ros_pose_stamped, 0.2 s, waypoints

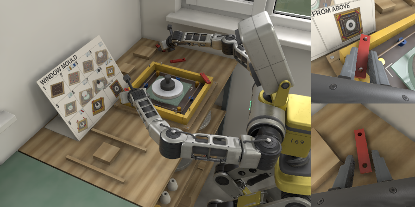R 639 -611 797, 55 -50 -67, -67 -74 0, 32. L 643 -80 857, 50 -69 -52, -81 -59 0, 21. Base. Camera 162 992 1773, 24 -73 -64, -95 -30 -2
right_pose: {position: {x: 0.6390, y: -0.6114, z: 0.7972}, orientation: {x: 0.852, y: -0.328, z: 0.380, w: 0.145}}
right_gripper: {position: 0.0320}
left_pose: {position: {x: 0.6428, y: -0.0797, z: 0.8569}, orientation: {x: 0.778, y: -0.395, z: 0.436, w: 0.220}}
left_gripper: {position: 0.0212}
base: {forward: 0.0000, left: 0.0000, turn_left: 0.000}

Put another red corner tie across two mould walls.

right_pose: {position: {x: 0.6400, y: -0.6110, z: 0.7973}, orientation: {x: 0.852, y: -0.328, z: 0.380, w: 0.145}}
right_gripper: {position: 0.0000}
left_pose: {position: {x: 0.6429, y: -0.0796, z: 0.8551}, orientation: {x: 0.778, y: -0.396, z: 0.436, w: 0.220}}
left_gripper: {position: 0.0286}
